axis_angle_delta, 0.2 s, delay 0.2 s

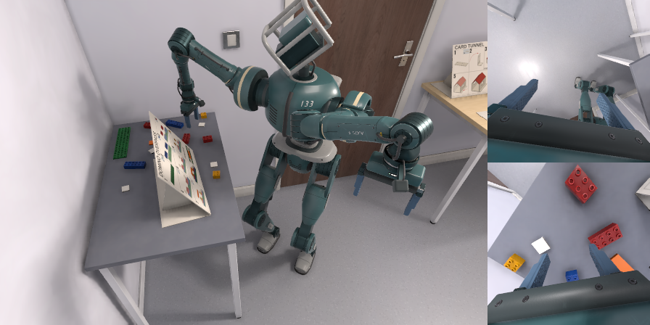R 61 -567 65, 1 1 -100, 98 18 1, 73. L 424 391 377, 0 0 -100, 0 -100 0, 110. Base. Camera 1006 376 947, -62 -41 -67, -53 84 -3

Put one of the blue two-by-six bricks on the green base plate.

right position: 1.0 -9.6 -0.2; rotation: -0.99 -0.12 0.08 0.1; gripper: 4.9
left position: 0.0 0.0 0.0
base: 0.0 0.0 0.0
